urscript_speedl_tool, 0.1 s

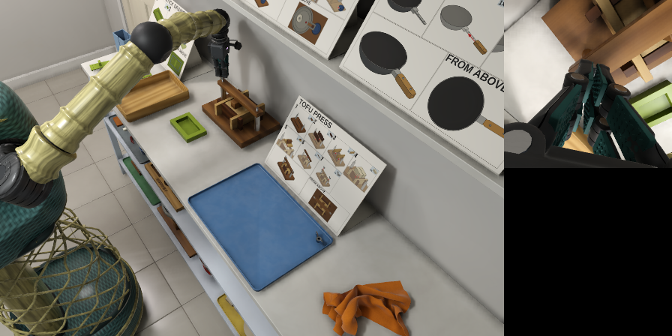R -131 1007 1479, 0 100 0, -28 0 -96, 3. Base. Camera 1187, 0 73 68, 100 1 0

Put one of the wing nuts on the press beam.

speedl(in_tool([0.000, -0.002, 0.005, 0.00, 0.00, 0.00]), a=5)
rq_move(255)
set_base([0.000, 0.000, 0.00])
